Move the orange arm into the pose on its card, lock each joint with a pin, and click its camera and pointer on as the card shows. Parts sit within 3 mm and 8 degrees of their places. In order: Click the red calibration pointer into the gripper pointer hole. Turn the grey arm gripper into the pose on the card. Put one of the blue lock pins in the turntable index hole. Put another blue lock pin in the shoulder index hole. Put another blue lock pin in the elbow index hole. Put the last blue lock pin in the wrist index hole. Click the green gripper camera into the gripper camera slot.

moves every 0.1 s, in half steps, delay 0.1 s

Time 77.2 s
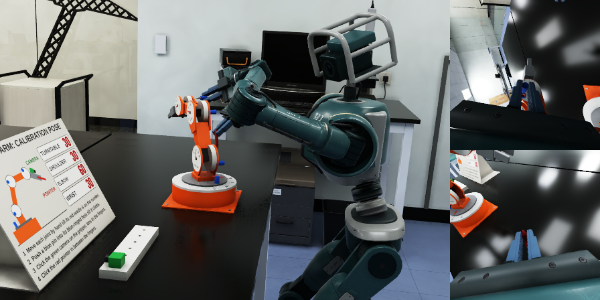C514 R498604742435557450439500579011e589608807 L490567700422547541522582447012e520556605

hold
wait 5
L498500499
L495502496
L493504492
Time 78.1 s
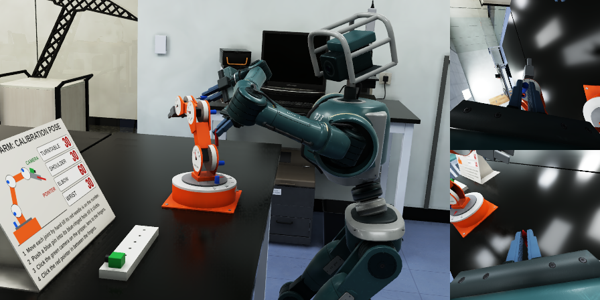C514 R499604742435557450439500579011e589608807 L489566700422547541522582447012e520556605

L491504491
L493502492
L492502494
L491500496
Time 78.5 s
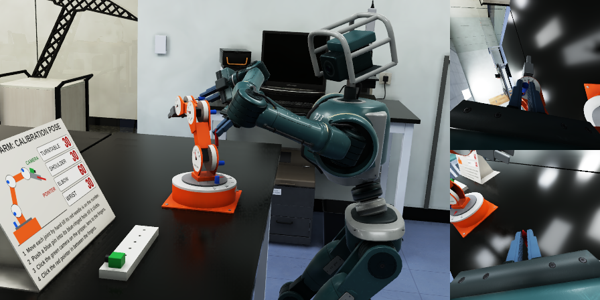C514 R498604742435557450439500579011e589608807 L488567698422547541522582447012e520557603

L488500497
L489500495
L489500495
L489500495
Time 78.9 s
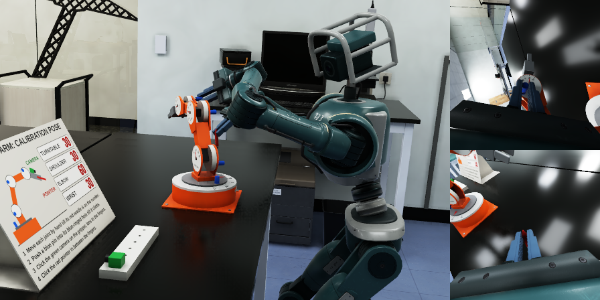C514 R499604742435557450439500579011e589608807 L485567697422547541522582447012e520558602

L488500497
L488500497
hold
hold
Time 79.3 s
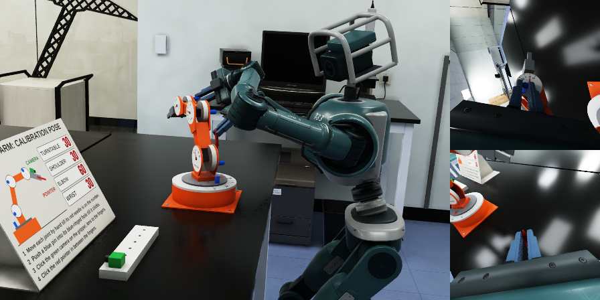C514 R499604742435557450439499579011e589608807 L484567697422547541522582447012e520558601

L495500497
L490500498499498502500
L486500496
hold
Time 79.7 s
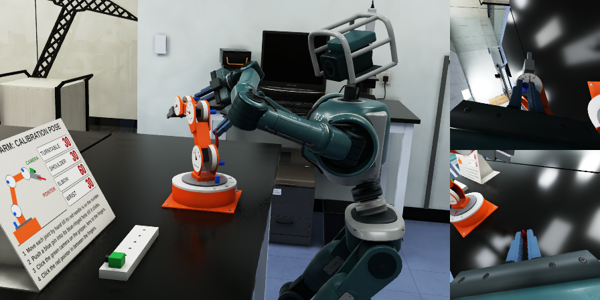C514 R499604742435557450439499579011e589608807 L483567696422547541522582447012e520558601

L491500496499498502500
hold
hold
L500500500500500500500
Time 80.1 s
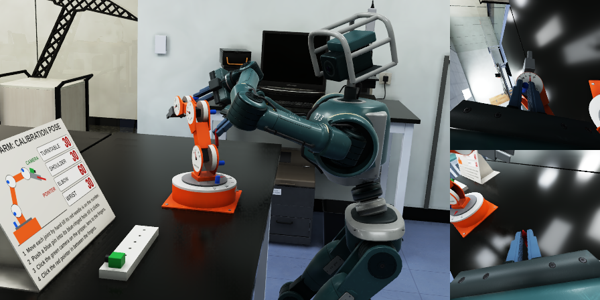C514 R499604742435557450439500579011e589608807 L483567696422547541522582447012e520558601

hold
hold
L498500499
L498500499500500500515
L498500499500500500513
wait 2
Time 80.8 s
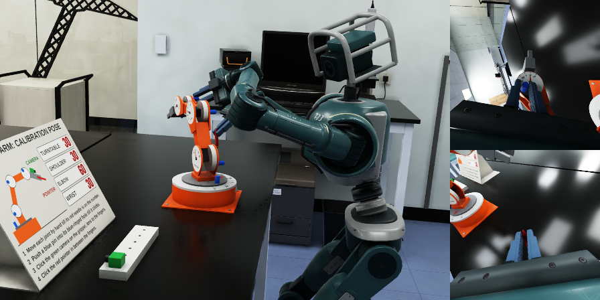C514 R498604742435557450439500579011e589608807 L483567696422547541522582447025e520558601

hold
hold
L512492494
L525482485
L540474477503498499500
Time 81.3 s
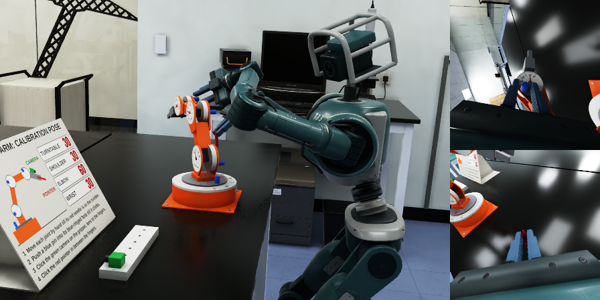C514 R498604742435557450439500579011e589608807 L484566695422547541522582447025e521557600

L552470469509496495529
L561466451515492492500
L560468431522488486500
L548474412526484483500
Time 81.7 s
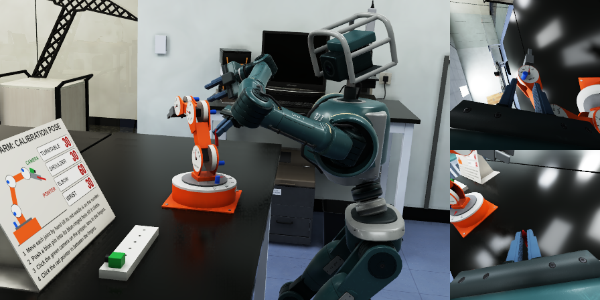C514 R498604742435557450439500579011e589608807 L496559686422547541528585455042e525555591

L533484403525482485500
L519494396525480485500
L507502393525478485500
L499506391526476488500e564538411
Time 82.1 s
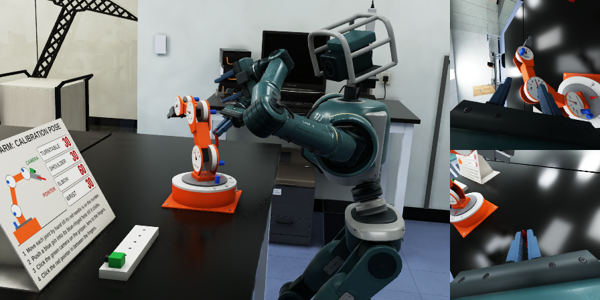C514 R499604742435557450439500579011e589608807 L503556664422548540542588477054e535561573

L492510392525474490500
L487516392525476490500
L484520395525476490500
L481522396524476491500
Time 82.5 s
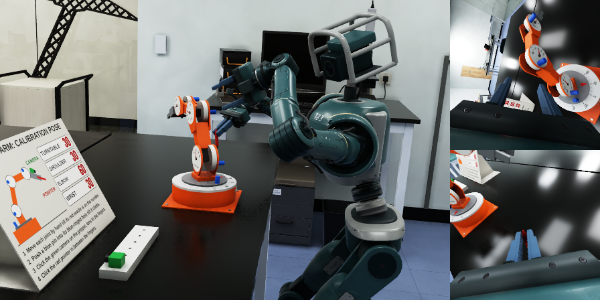C514 R499604742435557450439500579011e589608807 L501559641419547534551586503054e552571555

L479524395524478491500
L477528396524478491500
L474528397525478494500
L473530399525480494500
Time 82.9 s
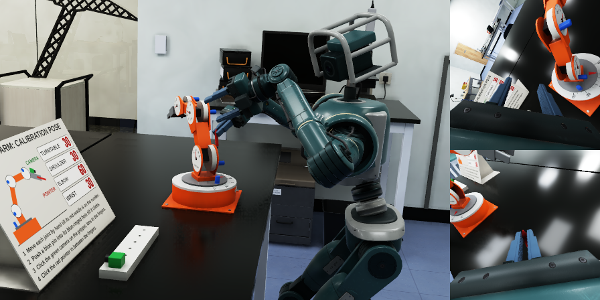C514 R499604742435557450439500579011e589608807 L496565618416546529554579529054e575580545

L472534400523480493500
L471536402523480493500e571512491
L470536404525480494500e556512498
L470536404525482494500e545508499
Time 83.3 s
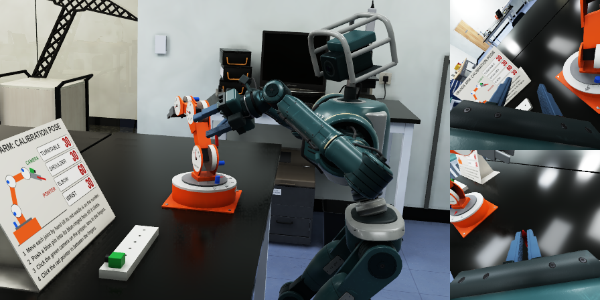C514 R499604742435557450439499579011e588608807 L489573593414545524550568554054e592583544

L470540406525482494500e535504501
L467542407524482496500e526502501
L466542409524484496500e515500501
L466542409524484496500e505500498
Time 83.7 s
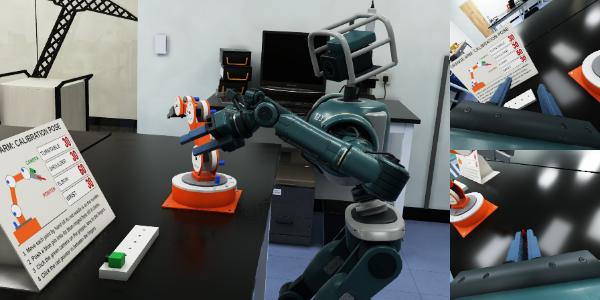C514 R499604742435557450439500579011e588608807 L483581575413544522545555570054e598583544

L466546409524484496500e496502498
L466546413524484496500e488502497
L465546415524484496500e481502498
L463546414526484497500e474502499
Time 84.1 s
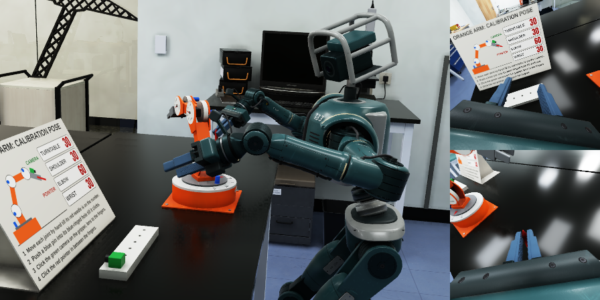C514 R499604742435557450439499579011e588608807 L475590555412543520538539584054e595584544

L463548416525486499500e467502500
L463552416525486499500e460502501
L462552418525484499500
L460554421525484499500
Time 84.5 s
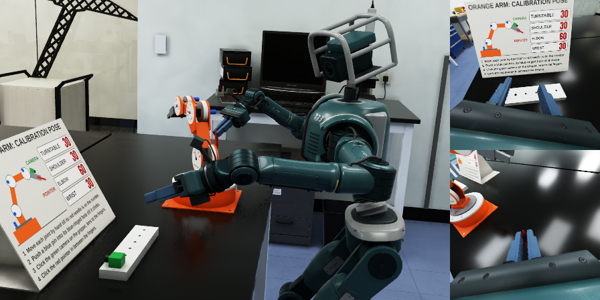C514 R499604742435557450439499579011e588609807 L466601536410540518528520594054e586584544

L459556427525484499500
L461554442520484501500
L467548458515484501500
L482530478509490500500
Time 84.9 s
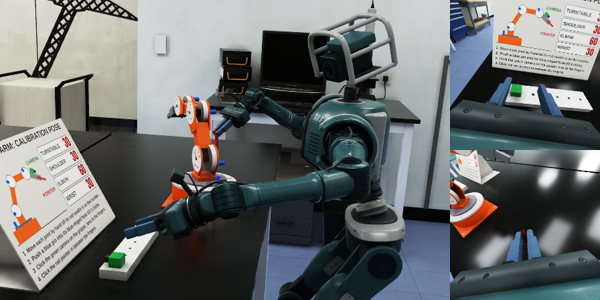C514 R498604742435557450439500579011e588609807 L458613521409538514517503599054e574585546

hold
hold
hold
hold
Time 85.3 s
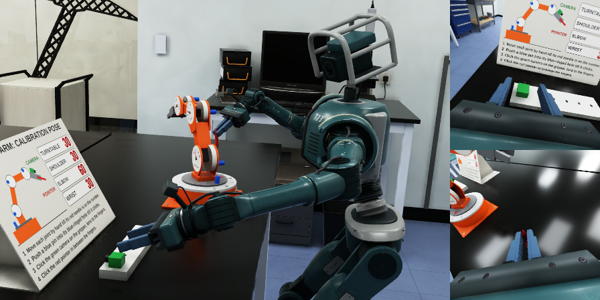C514 R499604742435557450439500579011e588609807 L456616519408538513514501599054e573585546

L489518504502500501500
L481536507e475500506
L481540507e472502507
L485530504e477504507
